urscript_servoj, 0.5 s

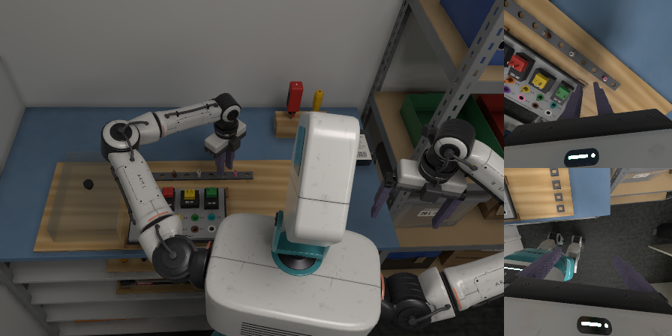R joints 153 58 -98 119 -36 112 -110, 240 -240 1213, 0 0 -100, 0 -100 0, 128. L joints 109 43 -110 95 104 -82 -73, 488 226 958, -1 0 -100, 85 -53 -1, 27. Torso joints 359. Base. Camera -352 70 2030, 62 5 -78, 16 -98 7
servoj([2.6744, 1.0042, -1.7051, 2.0744, -0.6313, 1.9486, -1.9196]) # right
rq_move(0) # right
servoj([1.8967, 0.7434, -1.9193, 1.6553, 1.8079, -1.4388, -1.2723]) # left
rq_move(200) # left
set_torso([0.359])
set_base([0.000, 0.000, 0.0000])

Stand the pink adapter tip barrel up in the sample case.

servoj([1.7903, 0.5928, -1.9033, 1.4503, 1.7801, -1.3874, -1.3177]) # left
set_base([0.000, 0.000, -0.0002])
